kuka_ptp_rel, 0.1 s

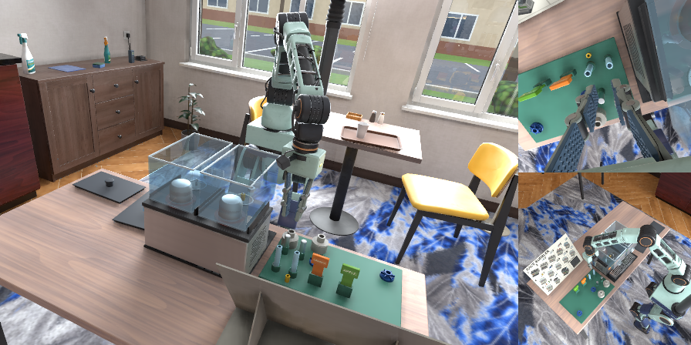R joints -16 43 13 79 -10 60 36, 560 238 215, -1 -1 -100, -10 -100 1, 24. Torso joints 348. Base. Camera 1327 389 691, -85 -29 -44, -37 92 11

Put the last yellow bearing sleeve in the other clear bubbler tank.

PTP_REL {A1 -0.76, A2 3.39, A3 -0.45, A4 -3.06, A5 -0.11, A6 -0.12, A7 0.61}
